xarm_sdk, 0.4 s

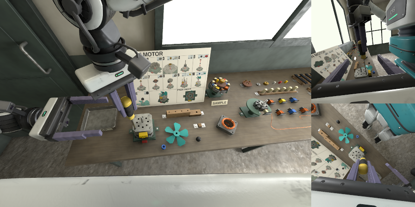R 337 82 1060, -1 0 -100, -64 77 0, 28. L 330 174 1038, 8 -100 -5, -100 -8 0, 112. Base. Head -1 54. Camera 143 -1 1353, 59 -1 -81, -2 -100 0
right.set_servo_cartesian([336.6, 81.9, 1059.7, 179.8, -0.3, -140.3])
right.set_gripper_position(189)
left.set_servo_cartesian([329.6, 174.5, 1037.8, -176.8, -87.0, -88.5])
left.set_gripper_position(747)
base.move(0.0, 0.0, 0.0)
head.move(-1.0, 53.9)

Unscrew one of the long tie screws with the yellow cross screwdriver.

right.set_servo_cartesian([335.8, 82.8, 1059.9, 180.2, -0.3, -194.4])
right.set_gripper_position(0)
left.set_servo_cartesian([329.9, 174.3, 1037.7, -176.7, -87.0, -88.7])
